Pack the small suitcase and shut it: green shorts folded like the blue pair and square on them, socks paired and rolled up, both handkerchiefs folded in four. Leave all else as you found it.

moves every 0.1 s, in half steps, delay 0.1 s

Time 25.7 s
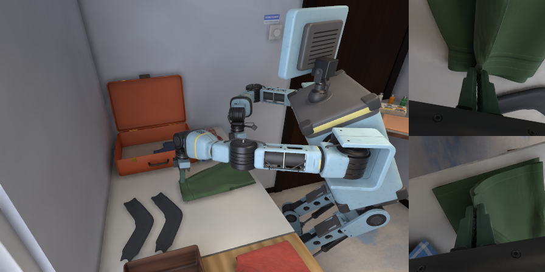C530 R538678498506597477525476406002e570622580 L467687458491598483527486405004e530619418

R494544523491500497500 L498516507490500503500
R496546520491500497500 L498516507490500503500
R496544516489500497500 L499516504491498505500
R497536511491500499500 L499514502493498504500
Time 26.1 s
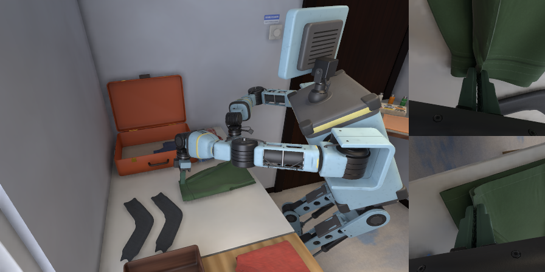C530 R537688502508595469524468408002e575628583 L467690460488597477528481406004e532622425

R498526507493500498500 L499510502
R499514504 L499506502498500501500
L500502500
hold
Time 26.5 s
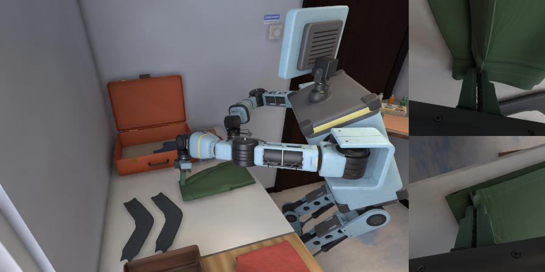C530 R537691503509594467524465409002e577630584 L467691460487596475529480406004e533623427

hold
hold
hold
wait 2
R499500504509500501523 L497498505504502505522
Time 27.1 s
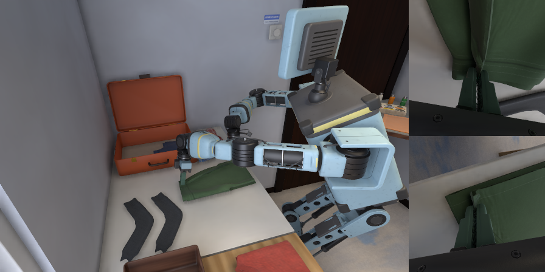C530 R537691503509594467524466409002e577630584 L467691460487596475529480406004e533623427

R497498511516500505500 L498494513509504510500
R496496520523500506500 L498492521514504512500
R494496527525500505500 L498492528514504512500
R491496532523500506500e491476497 L497492532511502509500
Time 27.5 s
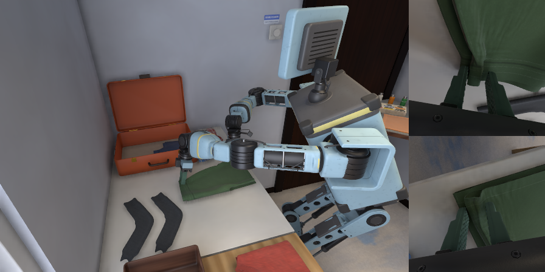C530 R536691507505598481525480405025e574627583 L466690464479596484527490404026e530620419

R493496531518500505500 L495494533508502506500
R492492530516500505500 L497492530508502506500
R495490525514500504500 L497490526507502504500
R497482518511500503500 L500484519505502503500
